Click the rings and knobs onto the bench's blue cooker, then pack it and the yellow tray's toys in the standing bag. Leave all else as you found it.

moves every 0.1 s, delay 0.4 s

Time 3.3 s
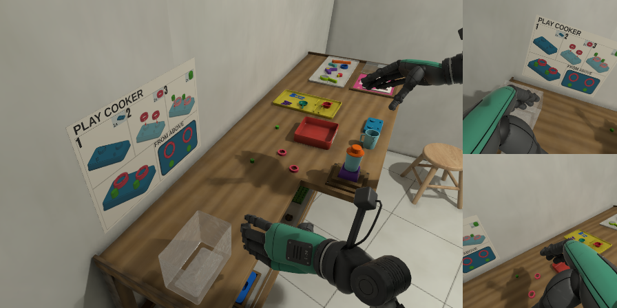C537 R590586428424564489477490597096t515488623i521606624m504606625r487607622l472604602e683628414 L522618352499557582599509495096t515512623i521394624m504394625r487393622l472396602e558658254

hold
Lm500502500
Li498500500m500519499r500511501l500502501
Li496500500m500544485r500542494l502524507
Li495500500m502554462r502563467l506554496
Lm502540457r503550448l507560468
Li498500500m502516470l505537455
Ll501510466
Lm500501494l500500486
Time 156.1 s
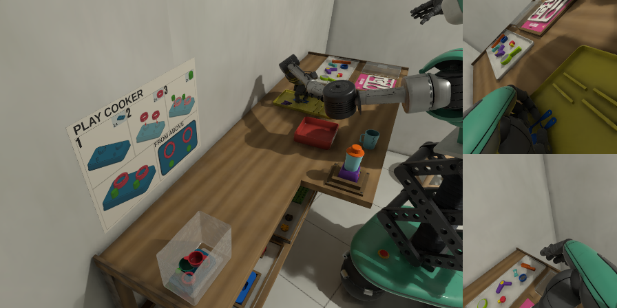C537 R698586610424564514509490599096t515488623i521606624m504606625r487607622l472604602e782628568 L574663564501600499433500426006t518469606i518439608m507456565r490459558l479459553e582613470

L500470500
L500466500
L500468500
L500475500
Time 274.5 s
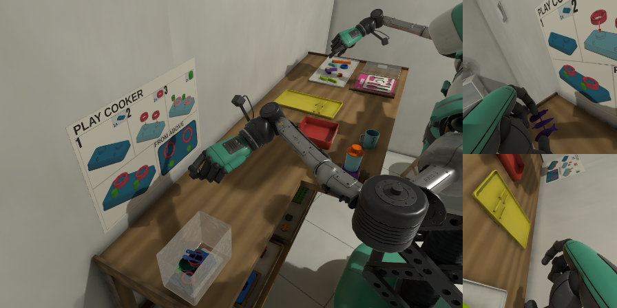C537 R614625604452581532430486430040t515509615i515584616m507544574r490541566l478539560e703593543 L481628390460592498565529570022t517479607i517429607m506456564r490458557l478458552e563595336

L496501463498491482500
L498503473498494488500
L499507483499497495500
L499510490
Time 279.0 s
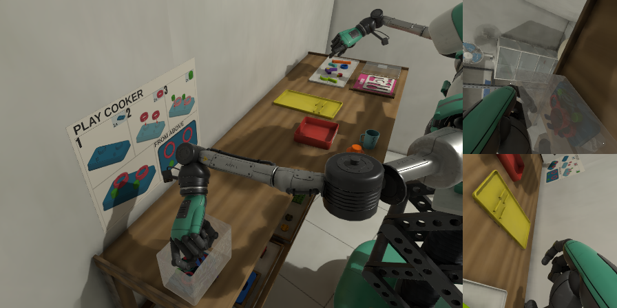C537 R614625604452581532430486430040t515509615i515584616m507544574r490541566l478539560e703593543 L484648354545585472553500585028t517483607i516423608m506457572r490459563l478460555e552596353

L500475500l500500502e502489498
L501467500
L501466500
L500470500l501501501
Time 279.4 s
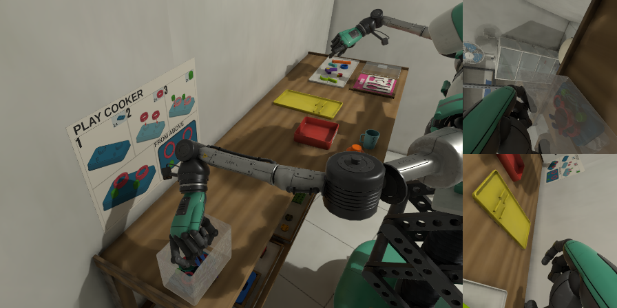C537 R614625604452581532430486430040t515509615i515584616m507544574r490541566l478539560e703593543 L484643353545585472553500585028t516483607i516423608m506457574r490460566l478460558e553595353

L500477500e500487502
L500484500e500487502
L500489500e500490502
hold
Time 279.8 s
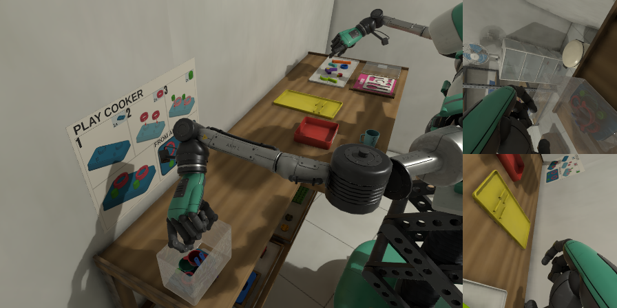C537 R614625604452581532430486430040t515509615i515584616m507544574r490541566l478539560e703593543 L484630353545585472552500585028t516483607i516423608m506457574r490460566l478461559e553590352

hold
hold
hold
L502497503500502503500t499505505i499495505
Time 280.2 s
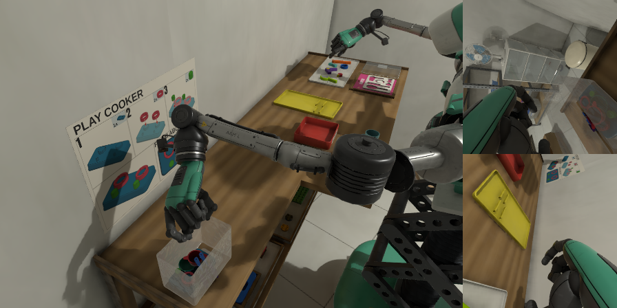C537 R614625604452581532430486430040t515509615i515584616m507544574r490541566l478539560e703594543 L484625353545585472553500585028t516483607i516423608m506457574r490460566l479461560e553586353

L505495507500504505500t499509512i499489514
L509492511499507508500t500512515i500487516e510495481
L512490515499509511500t499510511i500492510e513495477
L514489518499511513500t502505506i500497504e513499477
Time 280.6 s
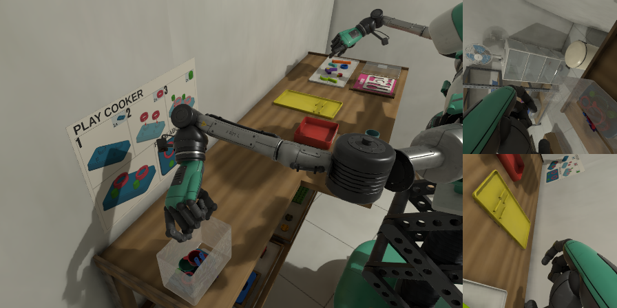C537 R614625604452581532430486430040t515509615i515584616m507544574r490541566l478539560e703593543 L484625354544585471553501585030t515484608i516422609m506457574r490460566l479461560e553586352

L515488519499512514500t502501502e513503479
L515488520499512514500t501501501e512504481
L515488520499512514500e512505484
L515488520499512514500t498501500e511506486
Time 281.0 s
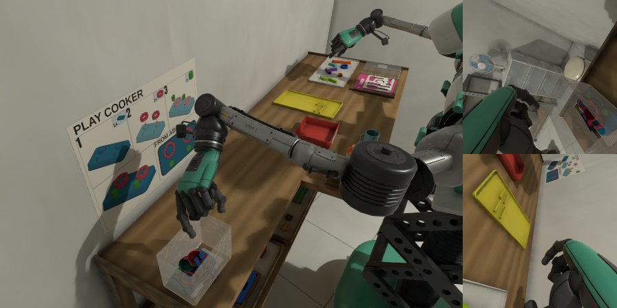C537 R614625604452581532430486430040t515509615i515584616m507544574r490541566l478539560e703594543 L488621360526590465563511577050t515498624i515408625m506457574r490460566l479461560e558584343

L515489520499511513500e510505488
L514491517499510512500
L511492514499509510500
L508494510500507508500
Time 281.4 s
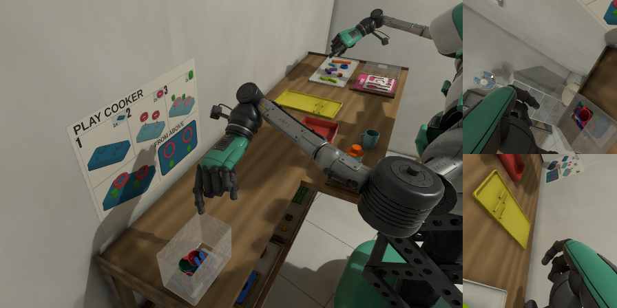C537 R614625604452581532430486430040t515509615i515584616m507544574r490541566l478539560e703593543 L494616368499592461572528564051t516498625i515408626m506457574r490460566l479461560e564587335

L506495508500504505500
L503497504500502503500
hold
hold
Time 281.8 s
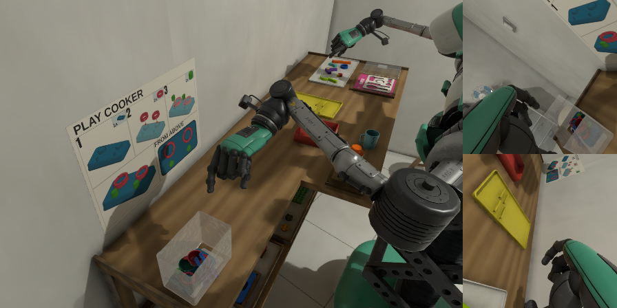C537 R614625604452581532430486430040t515509615i515584616m507544574r490541566l478539560e703593543 L498613374480590462574539554051t515498625i515408626m506457574r490460566l479461560e566588332

hold
hold
hold
hold
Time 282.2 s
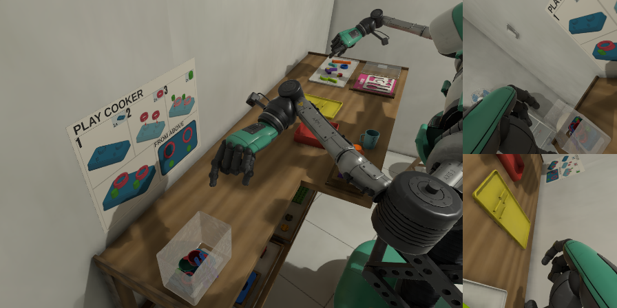C537 R614625604452581532430486430040t515509615i515584616m507544574r490541566l478539560e703593543 L499612376475589462574542552051t515498625i515408626m506457574r490460566l479461560e567589331

hold
hold
hold
hold
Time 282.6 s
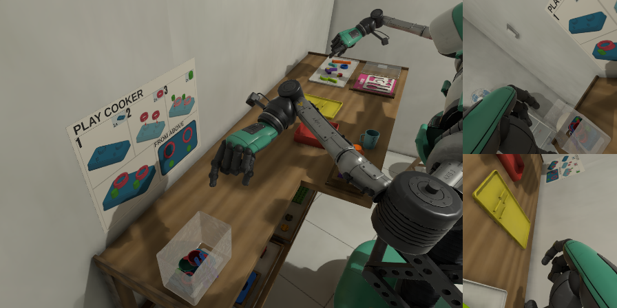C537 R614625604452581532430486430040t515509615i515584616m507544574r490541566l478539560e703593543 L499612376476589462574542552051t515498625i515408626m506457574r490460566l479461560e567589331

hold
hold
hold
hold
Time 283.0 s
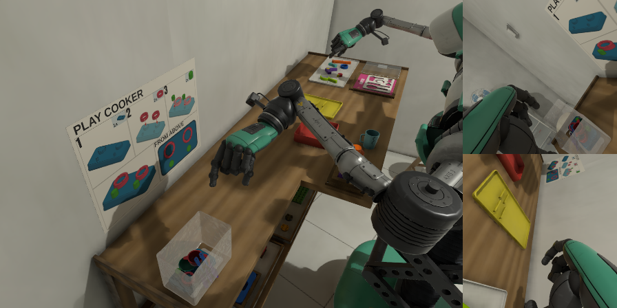C537 R614625604452581532430486430040t515509615i515584616m507544574r490541566l478539560e703593543 L499612376476589462574542552051t515498625i515408626m506457574r490460566l479461560e567589331

done
